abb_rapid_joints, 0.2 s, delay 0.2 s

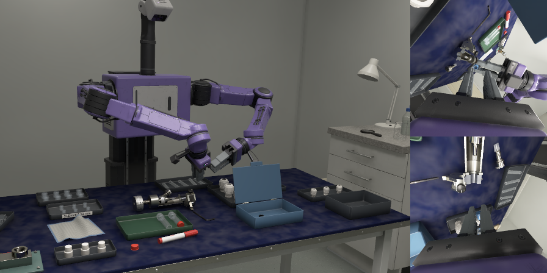R joints 94 18 70 90 -28 -78 -15, 394 46 120, -45 32 -83, -89 -15 43, 13. L joints 81 75 74 122 -25 -43 -132, 397 117 148, 2 -89 -46, 55 -38 74, 25. Torso joints 734. Base. Camera 1720 -790 581, -82 53 -20, 54 84 4
T_ROB_R: MoveAbsJ [94.0,18.2,70.0,90.0,-28.3,-77.5,-15.5], vmax, fine, tool0;
T_ROB_R: g_MoveTo 13.4;
T_ROB_L: MoveAbsJ [81.0,75.5,73.8,121.8,-24.8,-42.7,-132.3], vmax, fine, tool0;
T_ROB_L: g_MoveTo 24.8;
Set_torso [733.9];
Set_base [0.0,0.0,0.0];

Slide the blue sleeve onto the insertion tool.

T_ROB_R: MoveAbsJ [103.6,19.4,60.1,103.6,-41.0,-70.3,1.8], vmax, fine, tool0;
T_ROB_R: g_MoveTo 10.1;
T_ROB_L: MoveAbsJ [95.9,71.6,65.6,127.1,-48.5,-40.4,-88.7], vmax, fine, tool0;
Set_torso [732.5];
